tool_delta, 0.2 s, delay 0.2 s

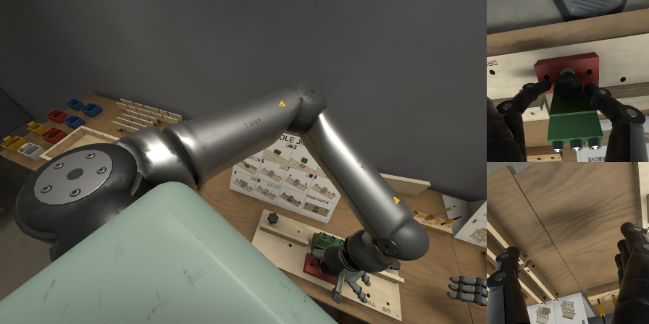R 628 609 -14, 0 100 0, -75 0 66, 126, tips 0 -75 145, 23 74 147, 0 74 147, -23 74 147. L 251 637 86, 0 100 0, -82 0 57, 43, tips 0 31 145, 23 -103 129, 0 -30 147, -23 -102 129. Base. Head 42 53. Camera 731, 0 80 61, 100 0 0

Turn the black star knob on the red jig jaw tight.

R500500500t500500500i500500500m500500500r500500500 L500500500500500469501t500501500i500500500m500500500r500501501 B500500500 E500500
